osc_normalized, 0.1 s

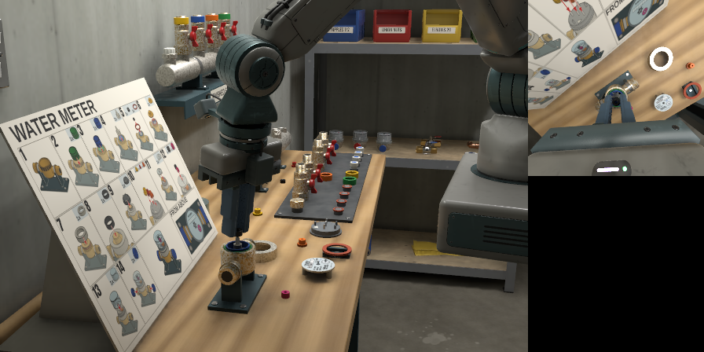R 414 450 98, 14 -6 -99, -35 -94 0, 14. Camera 54 1193 401, 38 -89 -27, -92 -39 -1

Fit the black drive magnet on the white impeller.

[0.000, 0.001, -0.017, 0.000, 0.000, 0.000, 0.80]
